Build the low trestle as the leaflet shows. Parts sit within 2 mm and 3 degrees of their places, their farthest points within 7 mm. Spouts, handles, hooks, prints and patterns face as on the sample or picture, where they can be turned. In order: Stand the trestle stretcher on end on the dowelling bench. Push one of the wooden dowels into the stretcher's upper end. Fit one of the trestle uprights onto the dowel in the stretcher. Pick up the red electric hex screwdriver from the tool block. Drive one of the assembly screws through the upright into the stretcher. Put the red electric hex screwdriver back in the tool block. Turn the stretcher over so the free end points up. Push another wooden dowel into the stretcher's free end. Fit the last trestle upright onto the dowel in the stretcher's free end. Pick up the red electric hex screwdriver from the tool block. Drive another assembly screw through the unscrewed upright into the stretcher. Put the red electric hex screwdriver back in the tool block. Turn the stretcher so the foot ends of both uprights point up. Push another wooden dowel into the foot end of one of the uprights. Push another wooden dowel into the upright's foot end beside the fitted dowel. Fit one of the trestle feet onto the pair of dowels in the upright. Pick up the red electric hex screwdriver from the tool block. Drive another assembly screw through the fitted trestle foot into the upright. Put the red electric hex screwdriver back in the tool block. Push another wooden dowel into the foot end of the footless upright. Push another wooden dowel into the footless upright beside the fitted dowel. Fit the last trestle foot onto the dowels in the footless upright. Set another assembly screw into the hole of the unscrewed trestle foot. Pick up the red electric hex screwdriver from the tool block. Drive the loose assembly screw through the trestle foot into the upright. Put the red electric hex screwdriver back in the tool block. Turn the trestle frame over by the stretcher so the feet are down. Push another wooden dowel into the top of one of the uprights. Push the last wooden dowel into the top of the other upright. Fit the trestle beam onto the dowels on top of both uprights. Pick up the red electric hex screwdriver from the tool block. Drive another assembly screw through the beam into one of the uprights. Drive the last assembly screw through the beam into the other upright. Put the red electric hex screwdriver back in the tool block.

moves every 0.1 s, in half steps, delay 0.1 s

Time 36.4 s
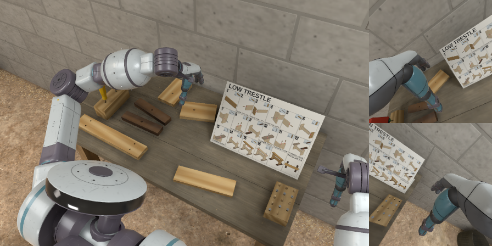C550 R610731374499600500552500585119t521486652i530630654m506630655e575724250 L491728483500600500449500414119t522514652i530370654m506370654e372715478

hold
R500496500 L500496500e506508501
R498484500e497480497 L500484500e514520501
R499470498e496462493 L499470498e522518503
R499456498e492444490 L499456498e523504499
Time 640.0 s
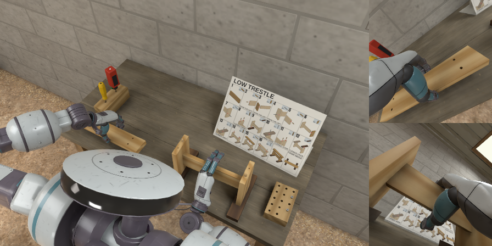C550 R515780426550517585509402515098t521499653i530617655m506617655e573796299 L399791478501600500447500415065t522485653i530400654m506400655e294712389

R492496484 L503478497
R480492464e497500485 L508456492501502496500
R465488440e493504476 L521432480501506488500e492508473
R458484428t500501500i500498500m500499500e489508467 L532418469500510482500e489514467
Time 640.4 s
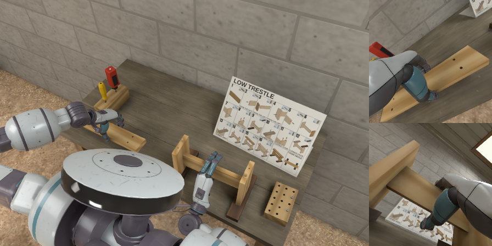C550 R512779421550517585509402515098t521499653i530617655m506617655e572796296 L400785477503600500446501416065t522485653i530400654m506400655e293713386

R460482435505490505500t500504500i500496500m500496500e500502467 L536410463501510480500e490514465
R468480451510480509500t500512501i500492501e515488471 L537406464501510478500e491512469
R483480469514474510500t500499500i500499500m500499500e530476478 L539406464501510478500e494514474
R492476484516472512500t500499500i500499500m500499500e541466485 L541406465502512476500e495514478
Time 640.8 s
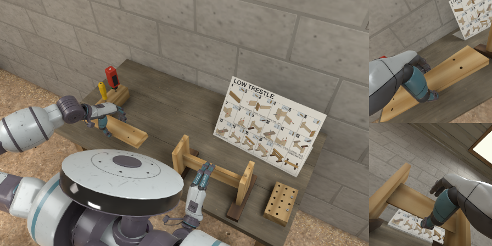C550 R503775408538514591513401510086t522506654i530611655m506614655e575794289 L410762468521598500440513421065t522485653i530400654m506400655e291716379

R500470490514470512500t500497499i500502499 L539408464500512475500e499514485
R506462493512468509500i500501500 L539408464499510477500e496516489
R514452495511466507500 L539408464499510477500e499514496
R521442499511464507500 L540408462500512475500e500510498
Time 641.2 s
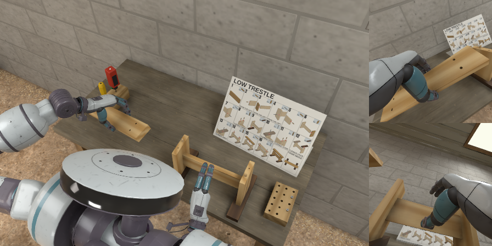C550 R503768407518509598518402505090t522503653i530613655m506613655e586783287 L418745461536593498437523426065t522485653i530400654m506400655e291719377

R528434503509464506500 L539408464500512475500e501512502
R536430505505464505500 L539410464501510478500e504512509
R543424508503464505500 L539410464502510476500e507508514
R548422514503466505500 L539410464500512475500e506504518
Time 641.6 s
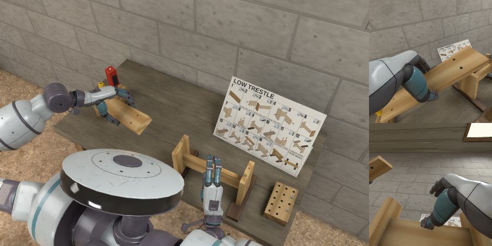C550 R508753407490504599521402506090t522503653i530613655m506613655e601762282 L428725453551586495436534431065t522485653i530400654m506400655e292721378

R554418517502466507500 L539408464500512475500e507502522
R559420520501464506500 L541410465499510477500e505486524
R562424523498464508500 L541412465499510477500e503476523
R565426528498466510500 L541412465500512475500e508480529
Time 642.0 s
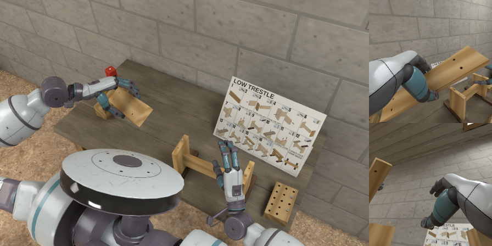C550 R519735411464502593523403511090t522503653i530613655m506613655e609741275 L437705445565575490438545436065t522485653i530400654m506400655e293718384

R566434532497468512500 L539410466498512475500
R567440537497468514500 L540410469495510476500e508476535
R566450541494468517500 L546416470493512476500e513470542
R566458543491470519500 L558424471494512474500
